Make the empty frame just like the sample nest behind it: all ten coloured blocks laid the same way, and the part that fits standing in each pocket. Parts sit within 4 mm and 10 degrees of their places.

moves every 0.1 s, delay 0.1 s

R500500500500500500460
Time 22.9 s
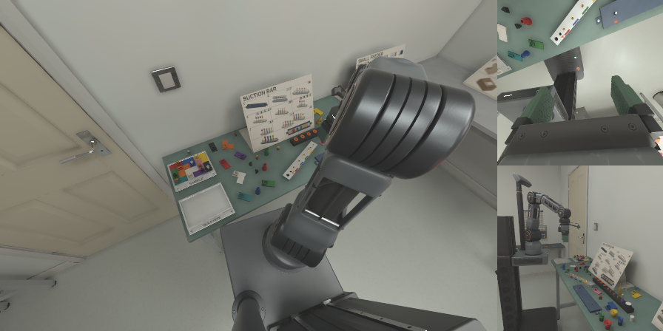C557 R575616357500600500595500530094e537535288

R499500500500500500460
R498500500500499500460
R492503499500497500500
R484507497500495500500
R472514495500491500460
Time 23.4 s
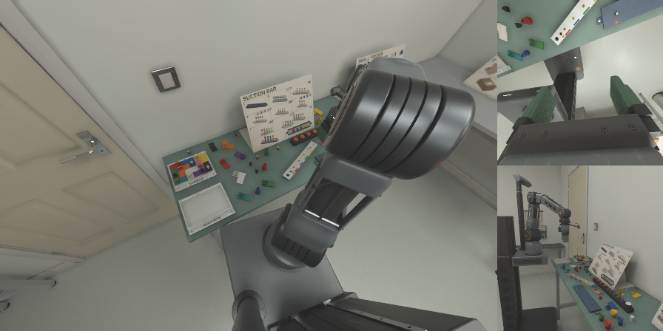C557 R573616357500600500595500532087e537535288

R462522493500488500460
R453531491500485500462
R447538490500483500500
R445543489500482501500
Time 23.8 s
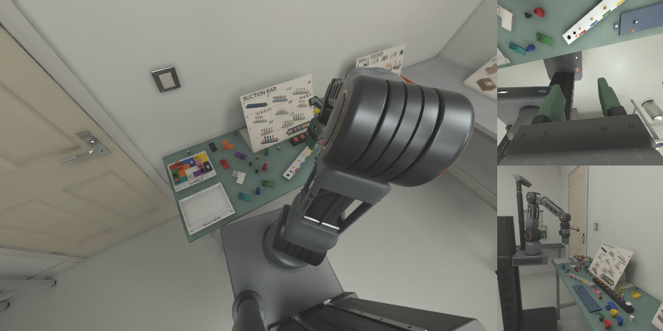C557 R559625355500600500588500547051e534534285

R447546488500482501500
R449549488500483501500
R449551488500484500500
R449551487500484500500
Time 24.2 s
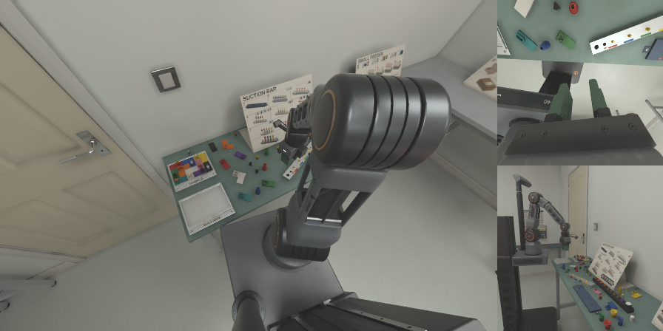C557 R536644350500600499574500568031e532535290

R449551486500483501500
R449550485501483501500
R448549485501483501500
R449545485500483501500
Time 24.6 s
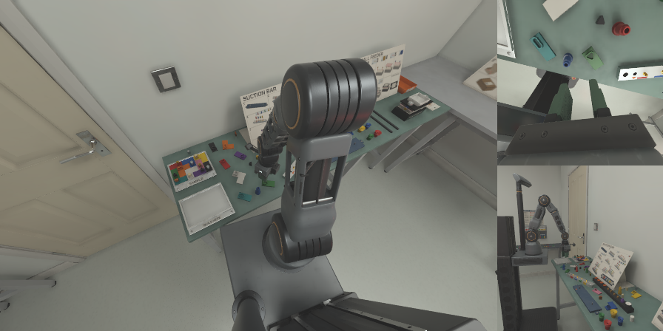C557 R515665344501600500555500583031e523540306

R453540486500484501500
R461532488500487501500
R471524491500491501500
R482516494500494501500
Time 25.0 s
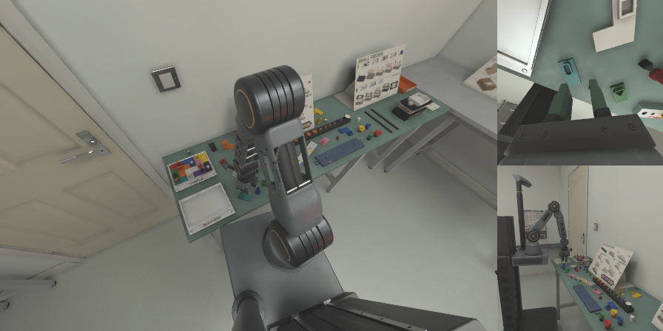C557 R496682337501600500535500594031e507550318

R491508498
R496503500
hold
hold
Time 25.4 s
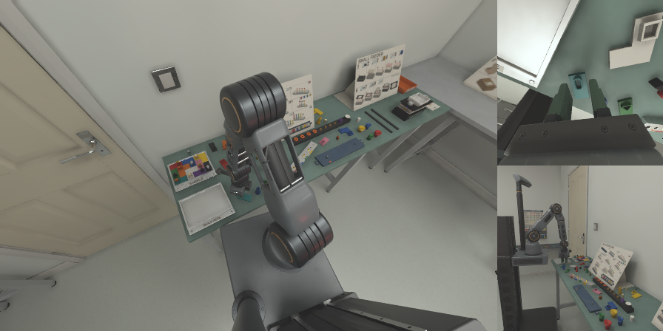C557 R491687336500600500530500595031e502554320

R500500500
R500500500500499500500
hold
R500500500500500500500
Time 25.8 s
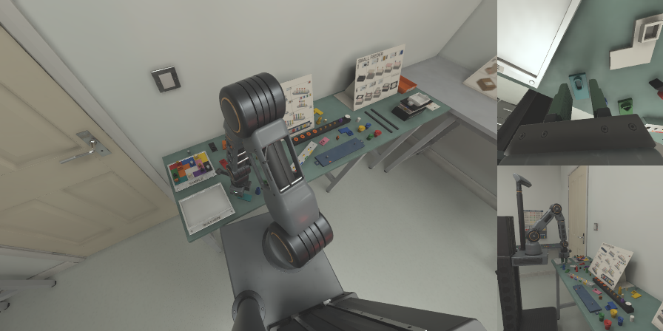C557 R491687336500600500530500596031e502554320

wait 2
R500502498
R500506497
R501510497
R500512499
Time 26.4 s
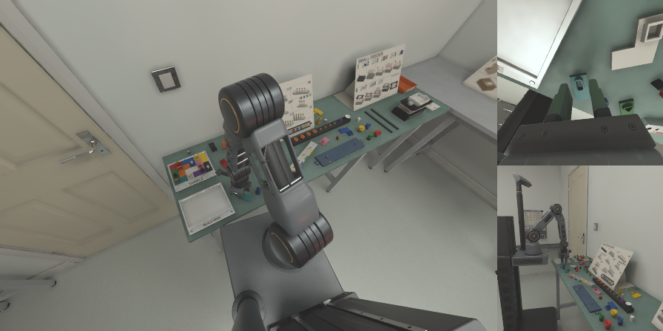C557 R491688335500600500530500595031e501555321

R500513500
R500512500
R500509501
R500505500
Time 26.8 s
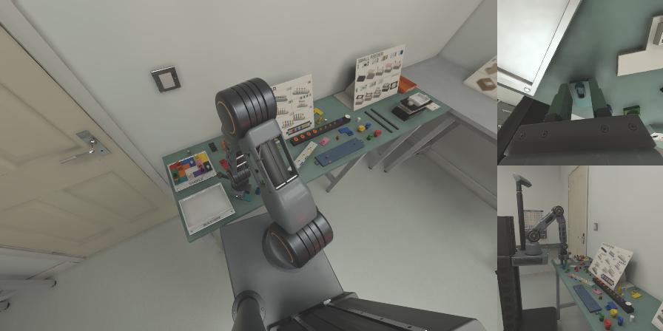C557 R491693335500600500530500595031e498559324

R500502500
hold
R500501500500500500469
hold
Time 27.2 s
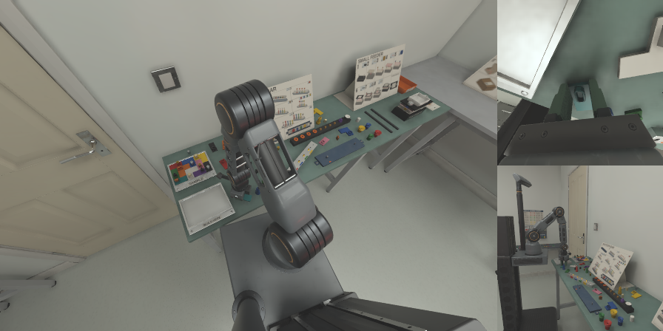C557 R491694335500600500530500595031e498560325

hold
hold
hold
hold
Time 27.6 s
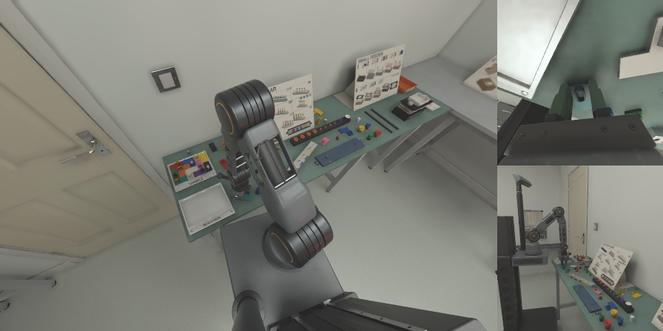C557 R491694335500600500530500595025e498560325

hold
hold
hold
hold
R500498500
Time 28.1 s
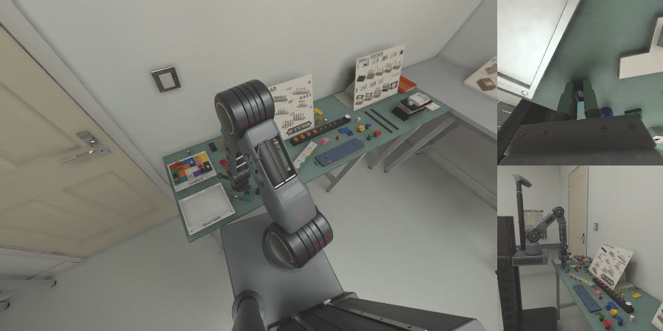C557 R491694335500600500530500595014e498560325

R498493499500499500500
R493486495500497500500
R486480491500494500500
R474482485500489500500
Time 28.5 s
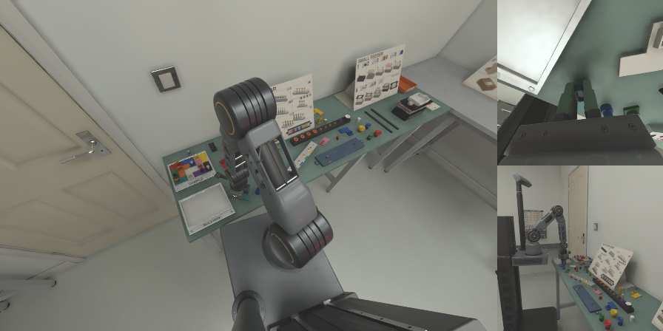C557 R489690334500600500527500596014e498558322

R463488479500484500500
R452495472500480500500
R444498468500477500500
R440500465499475500500
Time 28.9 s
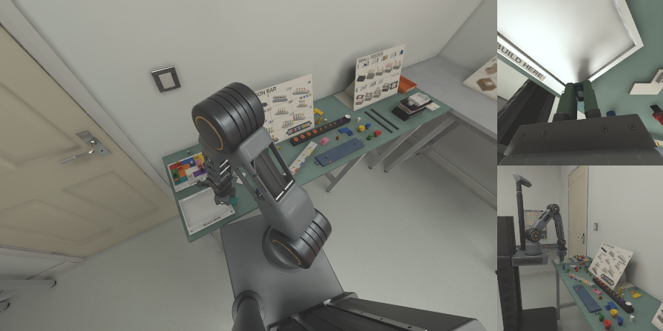C557 R472686324501600501503499600014e491554311

R439500465499474501500
R444500467499476501500
R451500471499479501500
R462500477499484500500
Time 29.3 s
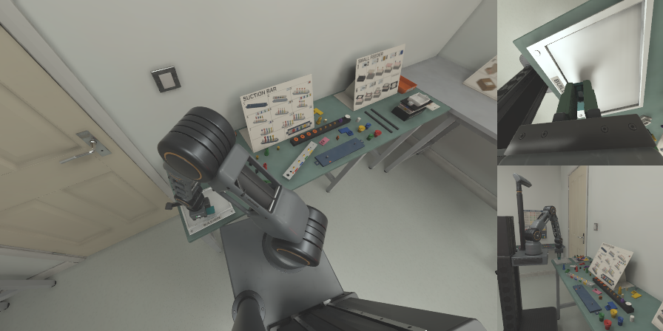C557 R449686311500600500468500595014e480557299

R472500484500488500500
R484500491500493500500
R493500496
R498500499
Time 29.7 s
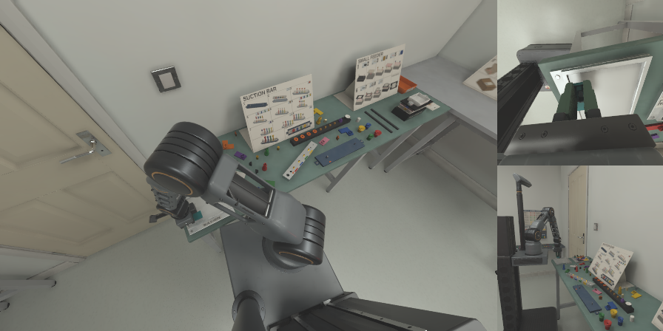C557 R438686305501600500454500589014e475560293

hold
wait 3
R499505498499500500500
R497509497
R498509498
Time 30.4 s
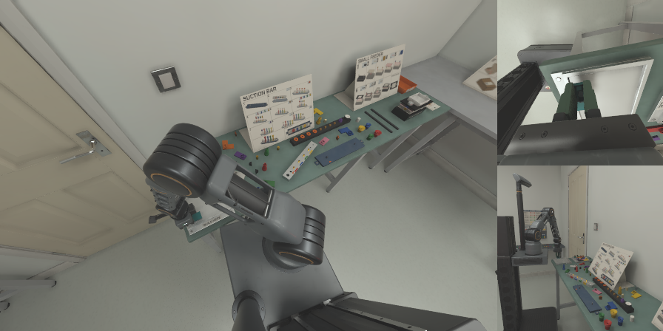C557 R438687304501600499454501589014e474560293

R499505500
R500505500
R500506500
R500506500
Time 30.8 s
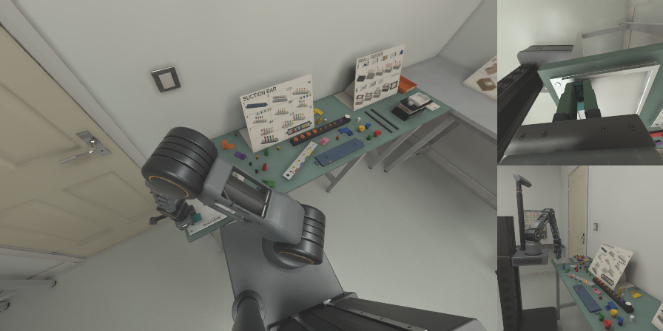C557 R437690304501600499454501589014e472563293

R500505500
R499506499
R498507498
R498507497
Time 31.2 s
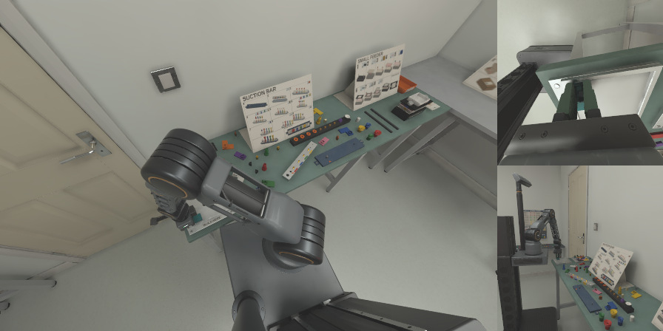C557 R437691304500600499455501589014e471564294

R498508497
hold
R497508497
hold
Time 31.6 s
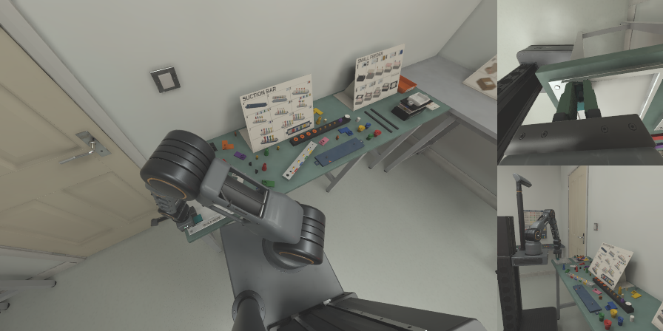C557 R438692303501600500454501589014e470565294

hold
R497500499
R497496499
R497491498
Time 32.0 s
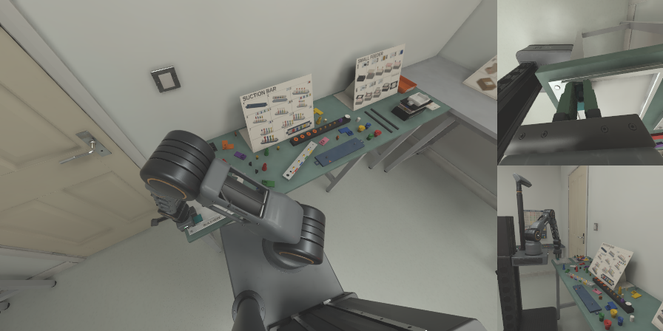C557 R438692303501600500454501589014e471565293

R497486498
R496488499
R500494500
R500498501
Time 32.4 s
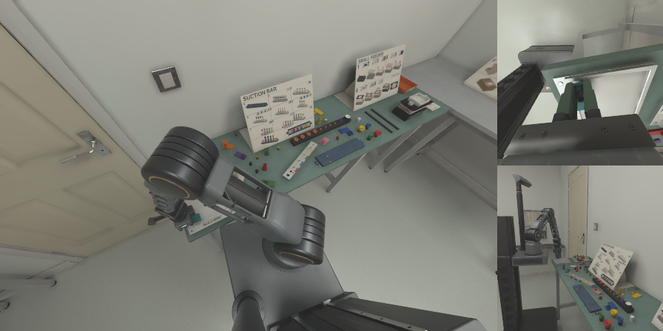C557 R437688303500600499454501589014e473562293

hold
hold
hold
hold
R501503501
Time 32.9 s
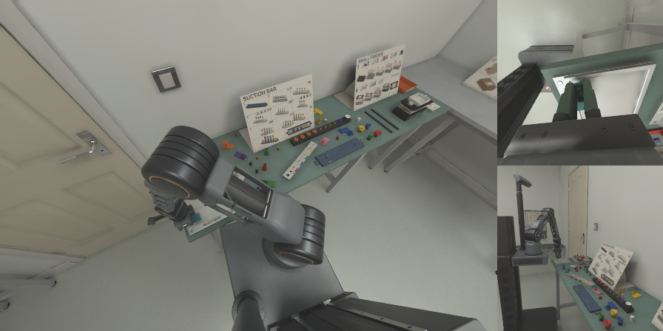C557 R437687303500600499454501589014e473561293

R502506503499500500500
R501507503
R500507501
R500507499
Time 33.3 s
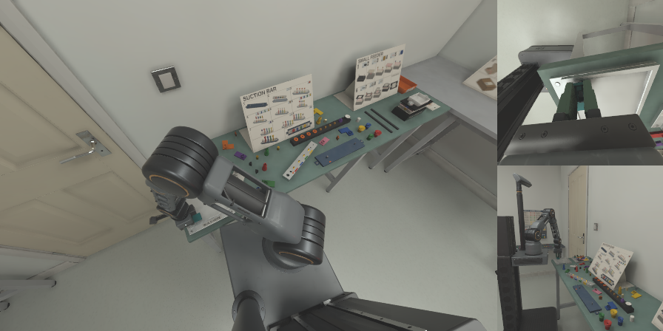C557 R437690304501600498454502589014e472563294

R500506499
R499505499500499500500
R498506498
R498507498
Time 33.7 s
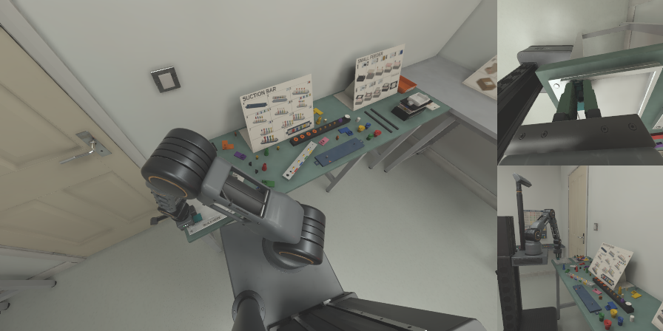C557 R437692304501600499454501589014e471564294

R497503498
hold
hold
R497500498
R497496498
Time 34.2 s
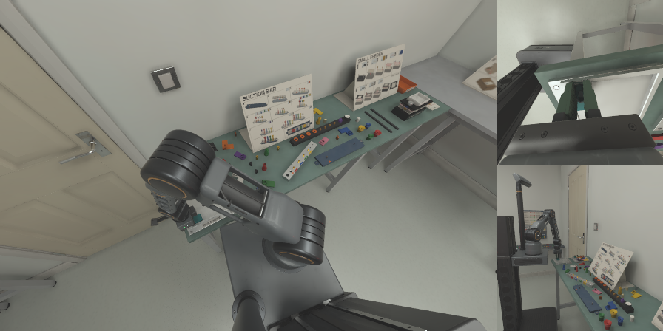C557 R437692304501600499454501589014e470565294

R497491498
R497486498
R497488499500500501500
R500494500
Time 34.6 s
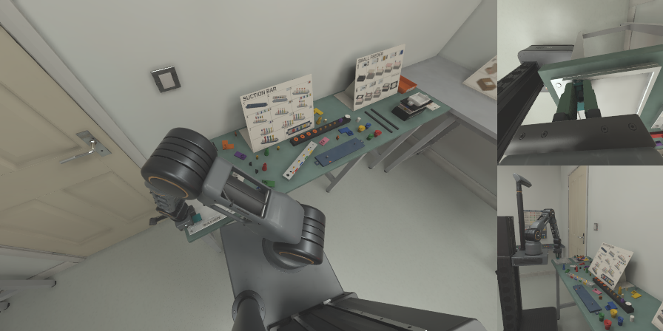C557 R437689303501600499454502589014e472563293

R501498500
hold
hold
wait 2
R501503501
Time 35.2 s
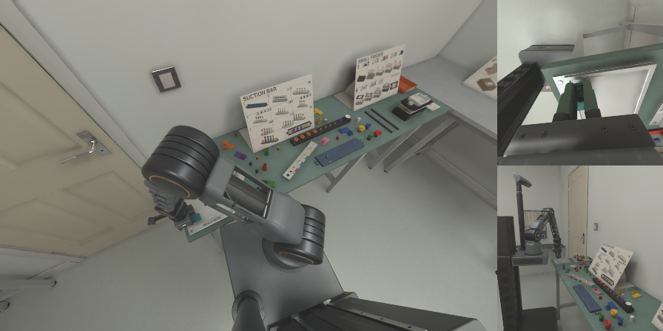C557 R437687303501600499454502589014e473561293

R501506502
R501507502
R501507501
R500507500
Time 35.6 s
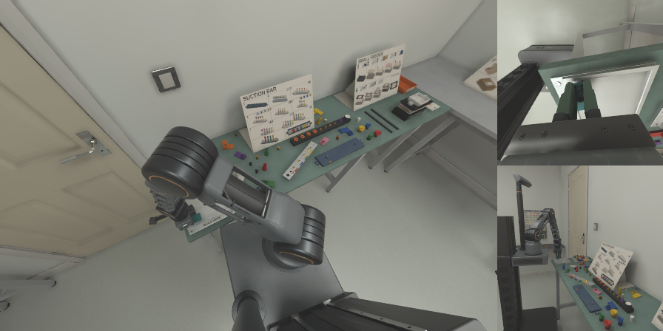C557 R437689304501600499454502589014e472563294

R500506500
R499505499
R498504498
R498503498
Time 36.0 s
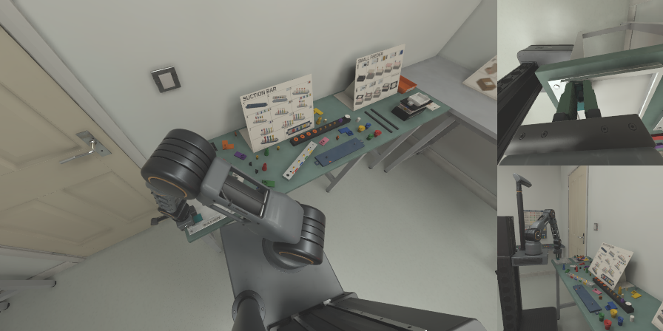C557 R438692304501600499454502589014e471565294

R498503498
hold
hold
R498500498
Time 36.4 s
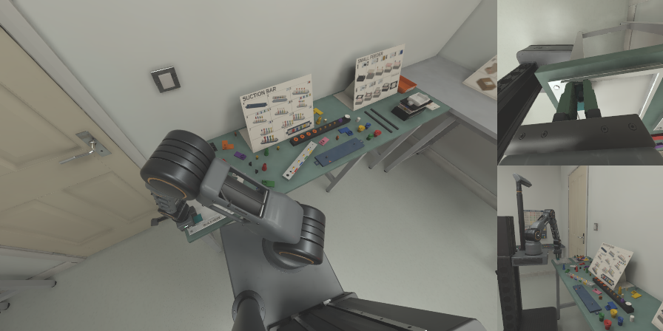C557 R437692303501600499454501589014e470565294

R498496498
R498491498
R497487498
R497488499
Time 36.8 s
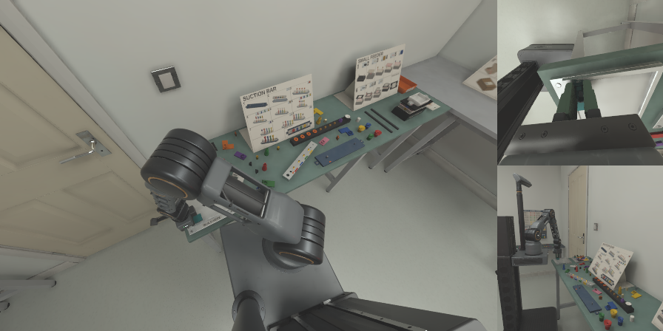C557 R437690303501600499454502589014e471564293

R500493500
hold
hold
hold
hold
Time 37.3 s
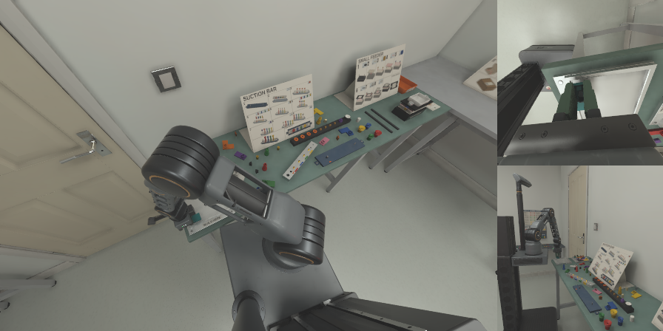C557 R437687303501600499454502589014e473561293

hold
R501503502
R501506503
R501507502
R500507500
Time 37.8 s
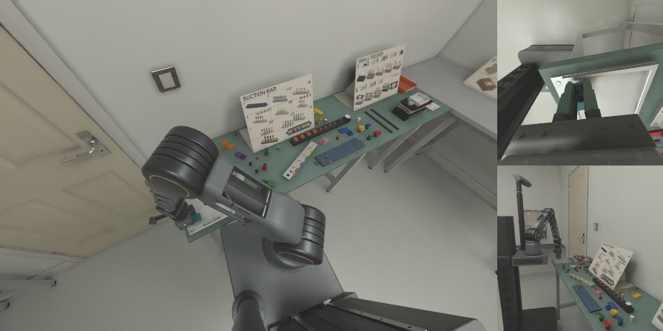C557 R437689304501600499454502589014e473562293

R500506500
R500506500
R499505499
R498506498
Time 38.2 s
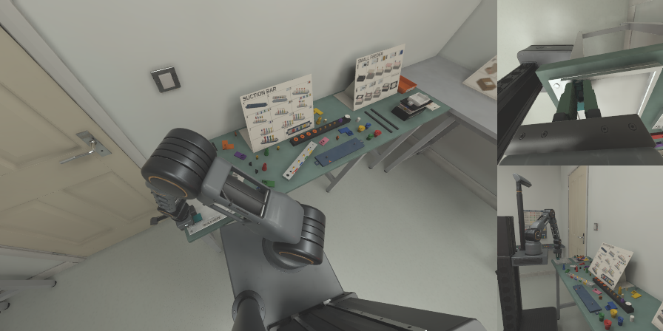C557 R437691304501600499454501589014e471564294

R498504498
hold
R497503498
hold
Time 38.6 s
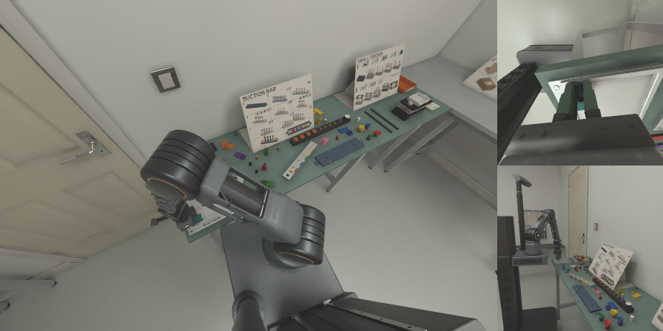C557 R437692303501600499454501589014e470565294

hold
R497501498499500500510
R497500498499500500508
hold
R497499498
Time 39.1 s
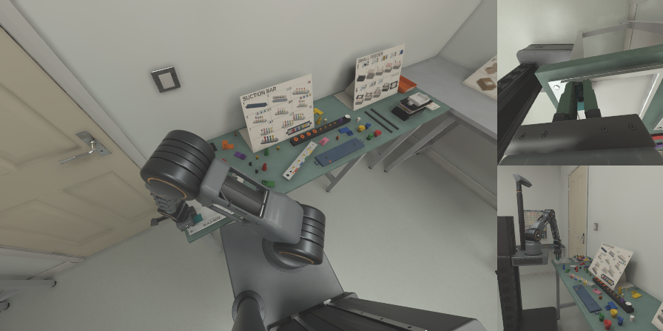C557 R437692303502600499454501589019e470565294

R500499500
hold
hold
R500500500
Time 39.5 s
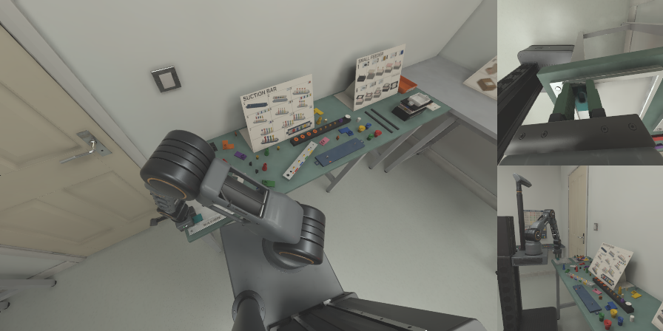C557 R437692303501600499454502589022e471565294

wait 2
R500497500
R501493500500500500516
R503484501500501500500
R506477503500504500500
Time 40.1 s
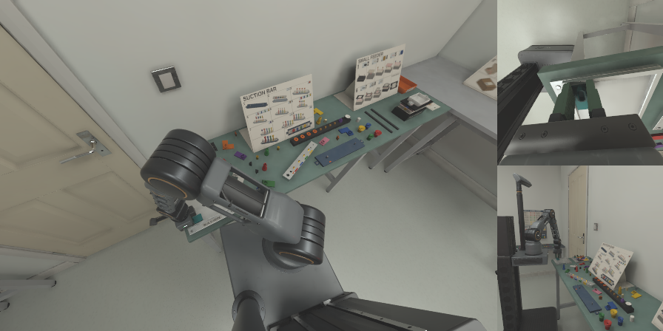C557 R437691303501600498454502589022e471564293

R513475508500510500500
R521478513500516500500
R532485520500524500500
R541492525500530500500
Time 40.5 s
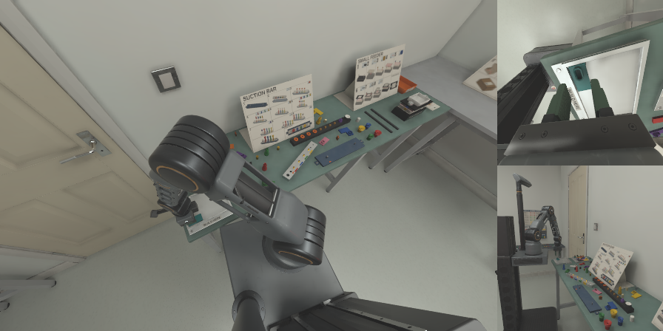C557 R442681306501600498467502594038e479556294

R549498529500536500500
R553500531500539500500
R555501532501540500500
R555500533501541499500
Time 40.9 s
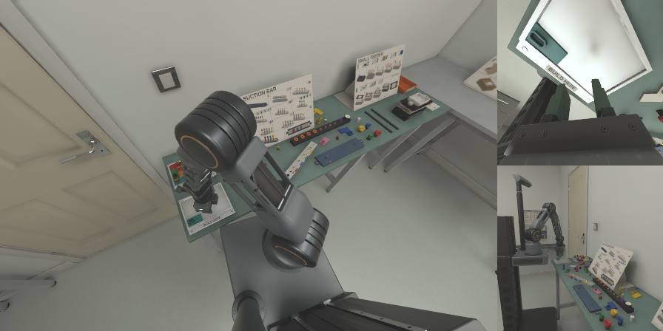C557 R462679318499600498516502599038e489550302

R555500533500541499500
R556500533500541499500
R556501533501540499500
R555501533501540499500
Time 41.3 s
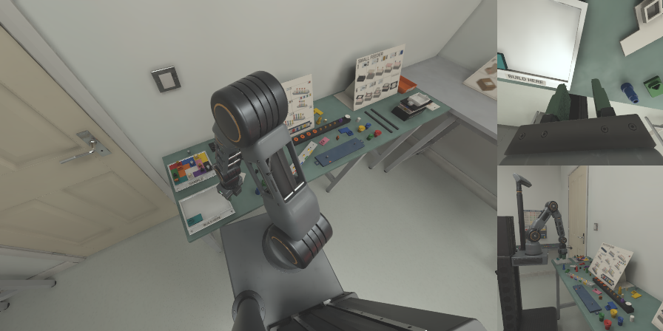C557 R485679331499600499568502573038e502548311

R555501533501540499500
R553501532500538499500
R547505528500534499500
R539509523500529499500
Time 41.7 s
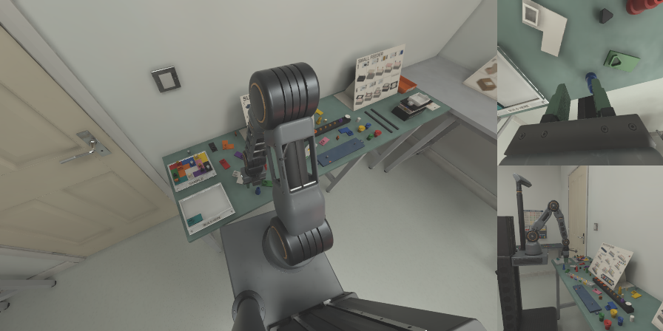C557 R507679345499600499597501524038e516548320

R528513517500521499500
R519514512501514499500
R510512507501507499500
R504507503
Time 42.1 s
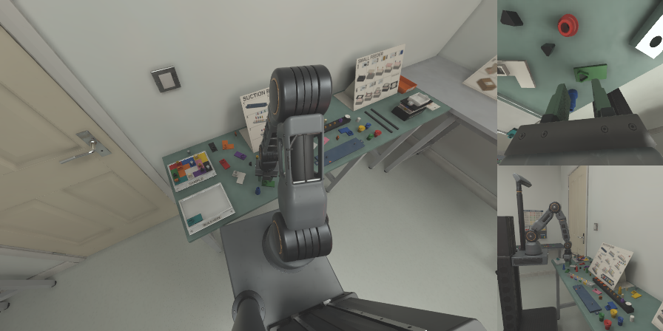C557 R520684352499600500600501491038e524553327

R501503501
hold
hold
hold
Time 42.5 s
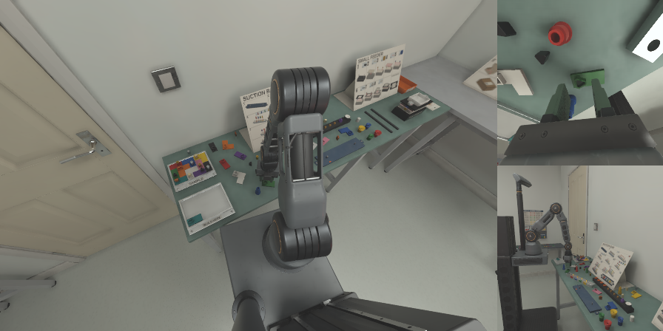C557 R521686353500600500599500489038e524554329

hold
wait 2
R500503499
R500506499499501499500
R500510500
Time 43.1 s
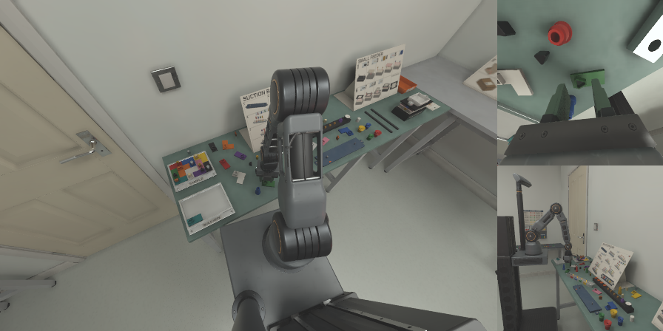C557 R521686353500600500599500489038e524555329

R500513500
R500513500
R500512500
R500509500
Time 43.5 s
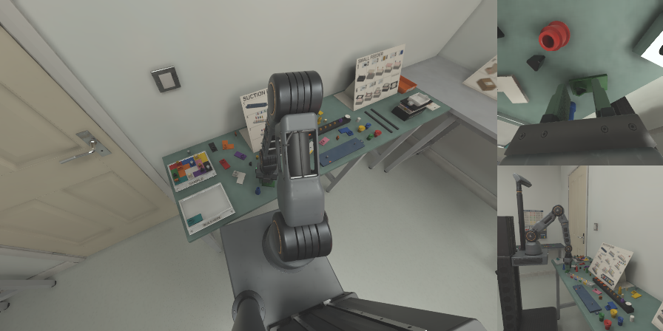C557 R521691353501600499599499488038e523558333

R500506500
hold
hold
R500500500500500500462
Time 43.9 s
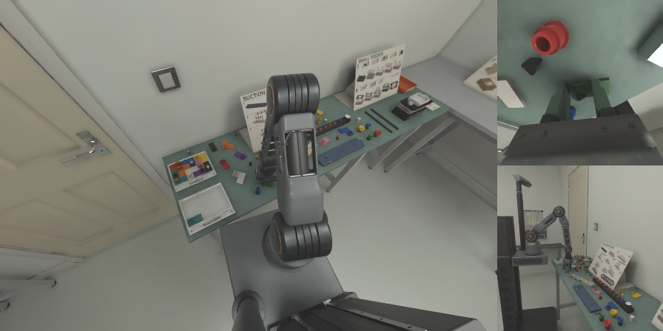C557 R521694353501600499599499488038e523561335

hold
hold
hold
hold
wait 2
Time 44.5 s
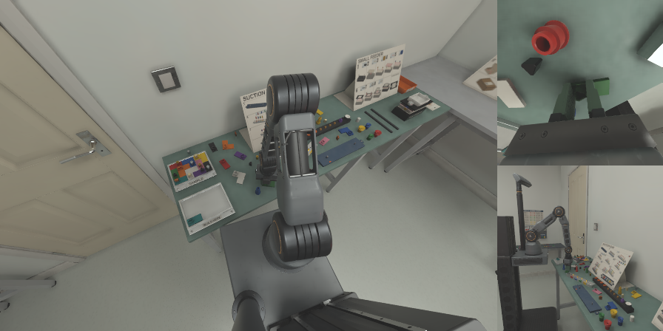C557 R521694353501600499599499488021e523561335

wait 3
R500497500
R500493500
R500484500
R498476499500499500500
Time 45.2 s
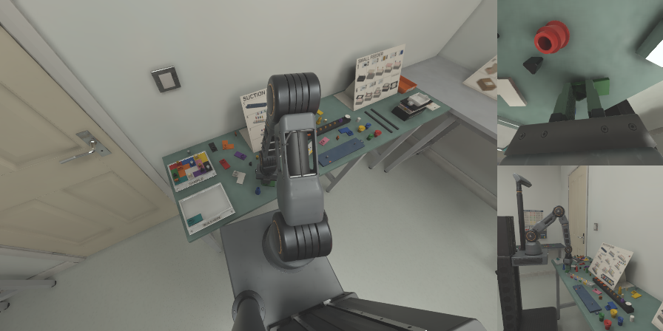C557 R521692353501600499599499488021e523560334

R494471497500495500500
R488470494500491500500
R478475490500485500500
R469484486500478500500
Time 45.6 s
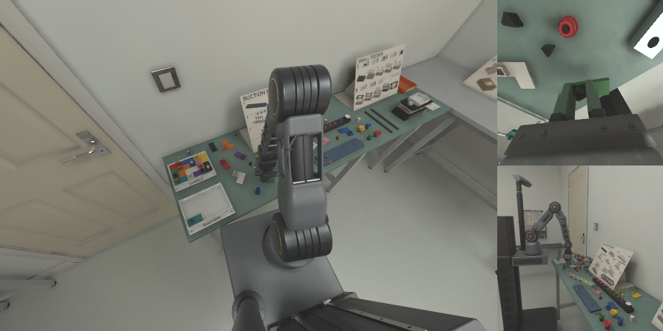C557 R518681351501600500600499495021e522551324

R460492481500471501500
R454497479499467501500
R450500476499465501500
R448501476500464501500
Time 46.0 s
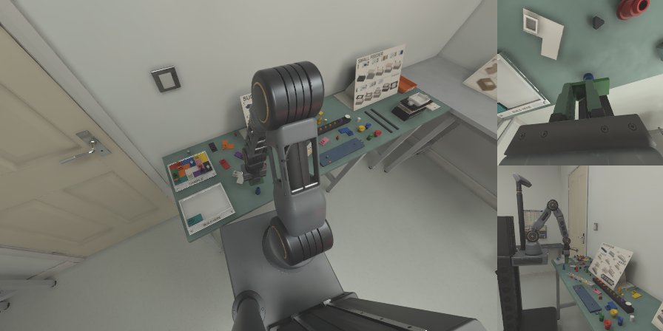C557 R503676344501600500594499533021e514547317

R448501476500463501500
R448501476499462500500
R448502476499463500500
R448503476499463501500
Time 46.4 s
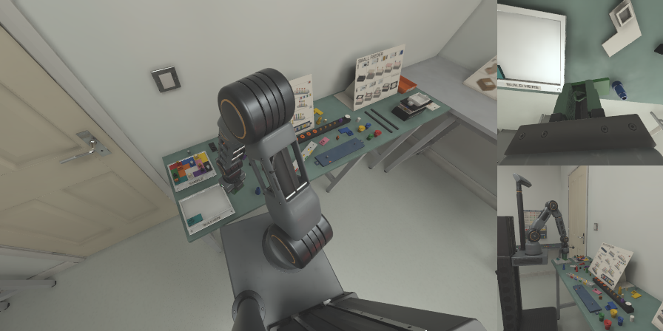C557 R481677334501600500564499577021e501548310

R449506476499463501500
R449509476499463501500
R448512476500463501500
R449513476500465501500
